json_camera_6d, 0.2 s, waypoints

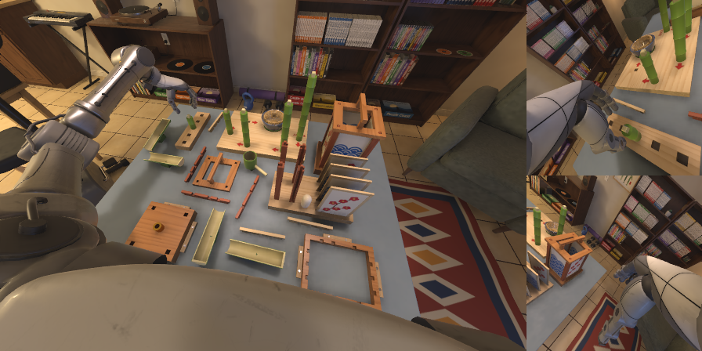R 515 -99 289, 0 57 82, 4 -82 57, 104, tips 9 -10 133, 25 112 135, 6 113 135, -11 113 131. L -337 -295 768, 0 57 82, -78 52 -35, 54, tips 13 -16 134, 25 -86 135, 6 -86 135, -11 -86 132. Base. Head 12 55. Camera 597, 0 -57 -82
{"right": {"position": [0.515, -0.099, 0.289], "rotation": [-0.999, -0.030, 0.018, 0.035, -0.821, 0.570], "gripper": 0.104, "thumb": [0.009, -0.010, 0.133], "index": [0.025, 0.112, 0.135], "middle": [0.006, 0.113, 0.135], "ring": [-0.011, 0.113, 0.131]}, "left": {"position": [-0.337, -0.295, 0.768], "rotation": [0.626, 0.640, -0.446, -0.780, 0.516, -0.354], "gripper": 0.054, "thumb": [0.013, -0.016, 0.134], "index": [0.025, -0.086, 0.135], "middle": [0.006, -0.086, 0.135], "ring": [-0.011, -0.086, 0.132]}, "base": [0.000, 0.000, 0.000], "head": [0.208, 0.960]}

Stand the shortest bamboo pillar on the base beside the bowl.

{"right": {"position": [0.516, -0.099, 0.289], "rotation": [-0.999, -0.030, 0.018, 0.035, -0.820, 0.571], "gripper": 0.104, "thumb": [0.009, -0.010, 0.133], "index": [0.025, 0.112, 0.135], "middle": [0.007, 0.113, 0.135], "ring": [-0.011, 0.113, 0.131]}, "left": {"position": [-0.337, -0.290, 0.775], "rotation": [0.621, 0.642, -0.450, -0.784, 0.511, -0.353], "gripper": 0.054, "thumb": [0.013, -0.016, 0.134], "index": [0.025, -0.086, 0.135], "middle": [0.006, -0.086, 0.135], "ring": [-0.011, -0.086, 0.132]}, "base": [0.000, 0.000, 0.000], "head": [0.210, 0.960]}
